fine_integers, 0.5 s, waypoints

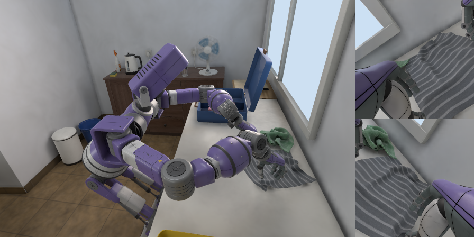R 663 -114 62, -2 -1 -100, 90 44 -3, 40, tips 12 19 123, 24 74 127, 3 74 126, -13 73 122. L 594 74 61, -2 0 -100, -98 -20 2, 39, tips 14 -19 124, 22 -73 126, 4 -74 126, -12 -73 122. Base. Camera 485 -779 690, -23 84 -49, 97 22 -7
66296,-11423,6175,-16555,-26505,322,4011,1235,1891,12252,2376,7422,12719,262,7382,12589,-1296,7325,12201,59370,7397,6080,24187,-19829,-248,3911,1395,-1921,12407,2206,-7275,12621,363,-7389,12557,-1234,-7258,12196,0,0,0

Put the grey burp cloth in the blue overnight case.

68606,-10192,7574,-16012,-26902,190,3896,1386,1988,12388,2118,7299,12588,279,7374,12551,-1293,7341,12198,62174,8265,7518,24563,-19597,-156,3821,1548,-2029,12505,2051,-7290,12553,447,-7299,12558,-1250,-7357,12193,-9,13,0
